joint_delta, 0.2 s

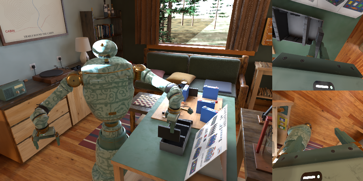R joints 16 51 3 112 163 164 123, 374 -430 50, -9 0 -100, 0 -100 0, 110. L joints 81 35 -55 72 122 -140 -48, 588 290 163, 0 0 -100, 76 -65 0, 14. Torso joints 311. Base. Camera 1363 -123 802, -88 23 -41, 26 97 -2

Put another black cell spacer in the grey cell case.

R499500501500500500500500 L480497509500472518483486 B500500500
